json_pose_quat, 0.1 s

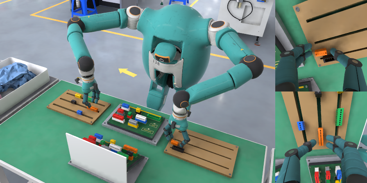R 474 -259 60, -5 0 -100, -100 0 5, 26, tips 0 -22 145, 12 21 146, -12 21 147. L 496 207 29, 0 0 -100, 33 94 0, 48, tips 0 33 145, 12 -32 146, -12 -32 146. Base. Camera 1302 399 880, -73 -35 -58, -44 90 2
{"right": {"position": [0.474, -0.259, 0.060], "rotation": [0.017, 0.706, -0.708, -0.016], "gripper": 0.026, "thumb": [0.000, -0.022, 0.145], "index": [0.012, 0.021, 0.146], "middle": [-0.012, 0.021, 0.147]}, "left": {"position": [0.496, 0.207, 0.029], "rotation": [0.001, -0.167, -0.986, 0.000], "gripper": 0.048, "thumb": [0.000, 0.033, 0.145], "index": [0.012, -0.032, 0.146], "middle": [-0.012, -0.032, 0.146]}, "base": [0.000, 0.000, 0.000]}

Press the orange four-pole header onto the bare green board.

{"left": {"gripper": 0.039, "thumb": [0.000, 0.025, 0.145], "index": [0.012, -0.024, 0.146], "middle": [-0.012, -0.024, 0.146]}}
